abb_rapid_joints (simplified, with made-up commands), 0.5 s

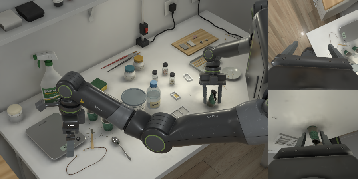R joints -20 43 69 81 -75 50, 197 -461 26, -5 54 -84, -100 -9 0, 51. L joints 62 -5 52 -5 -106 31, 689 96 338, 11 14 -98, 28 -96 -10, 110. Torso joints 866. Camera 373 1011 1386, 9 -74 -66, -100 -10 -2
T_ROB_R: MoveAbsJ [-19.6,42.7,69.5,81.0,-75.3,50.4], v10, fine, tool0;
T_ROB_R: g_MoveTo 51.2;
T_ROB_L: MoveAbsJ [61.8,-4.7,51.6,-5.0,-106.4,31.1], v10, fine, tool0;
T_ROB_L: g_MoveTo 110.0;
Set_torso [866.0];

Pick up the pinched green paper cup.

T_ROB_R: MoveAbsJ [-19.4,42.7,69.3,81.0,-75.5,50.4], v10, fine, tool0;
T_ROB_R: g_MoveTo 45.0;
